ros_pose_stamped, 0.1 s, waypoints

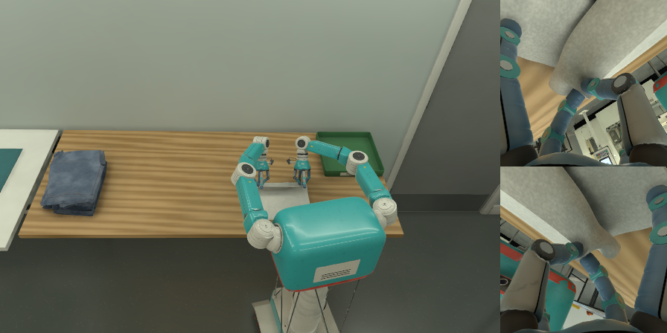R 452 -61 69, -57 12 -81, -21 -98 1, 0, tips 0 -8 121, 75 0 121, 0 4 118, -83 0 119. L 490 152 71, -57 12 -81, -21 -98 0, 0, tips 0 6 119, 75 0 122, 0 -6 119, -76 0 122. Base. Camera -868 611 1643, 68 -20 -71, -24 -97 4
right_pose: {position: {x: 0.4521, y: -0.0615, z: 0.0694}, orientation: {x: -0.947, y: 0.099, z: 0.305, w: 0.029}}
right_gripper: {position: 0.0000}
right_thumb: {thumb_x: 0.0000, thumb_y: -0.0079, thumb_z: 0.1207}
right_index: {index_x: 0.0754, index_y: 0.0000, index_z: 0.1214}
right_middle: {middle_x: 0.0000, middle_y: 0.0042, middle_z: 0.1180}
right_ring: {ring_x: -0.0827, ring_y: 0.0000, ring_z: 0.1190}
left_pose: {position: {x: 0.4900, y: 0.1518, z: 0.0711}, orientation: {x: -0.946, y: 0.098, z: 0.306, w: 0.032}}
left_gripper: {position: 0.0000}
left_thumb: {thumb_x: 0.0000, thumb_y: 0.0056, thumb_z: 0.1189}
left_index: {index_x: 0.0753, index_y: 0.0000, index_z: 0.1219}
left_middle: {middle_x: 0.0000, middle_y: -0.0065, middle_z: 0.1186}
left_ring: {ring_x: -0.0757, ring_y: 0.0000, ring_z: 0.1219}
base: {forward: 0.0000, left: 0.0000, turn_left: 0.000}

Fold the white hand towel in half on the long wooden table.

right_pose: {position: {x: 0.4555, y: -0.0621, z: 0.0662}, orientation: {x: -0.946, y: 0.099, z: 0.306, w: 0.029}}
right_thumb: {thumb_x: 0.0000, thumb_y: 0.0165, thumb_z: 0.1002}
right_index: {index_x: 0.0760, index_y: 0.0000, index_z: 0.1215}
right_middle: {middle_x: 0.0000, middle_y: -0.0256, middle_z: 0.0891}
right_ring: {ring_x: -0.0847, ring_y: 0.0000, ring_z: 0.1168}
left_pose: {position: {x: 0.4940, y: 0.1507, z: 0.0682}, orientation: {x: -0.947, y: 0.099, z: 0.305, w: 0.033}}
left_thumb: {thumb_x: 0.0000, thumb_y: -0.0157, thumb_z: 0.1005}
left_index: {index_x: 0.0750, index_y: 0.0000, index_z: 0.1221}
left_middle: {middle_x: 0.0000, middle_y: 0.0239, middle_z: 0.0884}
left_ring: {ring_x: -0.0756, ring_y: 0.0000, ring_z: 0.1220}
base: {forward: 0.0002, left: 0.0000, turn_left: -0.001}
